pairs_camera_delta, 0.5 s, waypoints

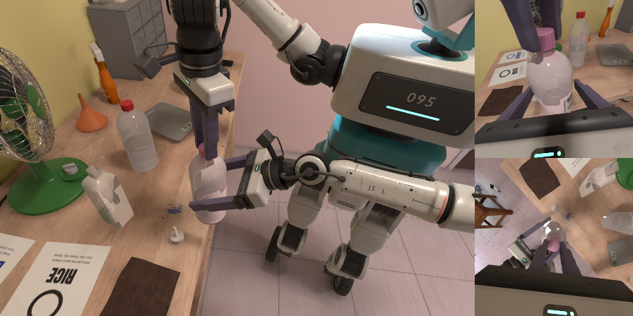R -63 -21 507, -3 71 71, -55 -60 58, 30. L -78 67 599, -86 19 48, 24 -68 69, 105. Camera 601, 4 -71 -71

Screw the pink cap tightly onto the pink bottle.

R: position x=+0 y=+0 z=-1 rotation rx=+0.0 ry=+0.0 rz=+0.0 grip=-6 | L: position x=-2 y=+0 z=-1 rotation rx=+0.0 ry=-0.9 rz=-0.1 grip=-17
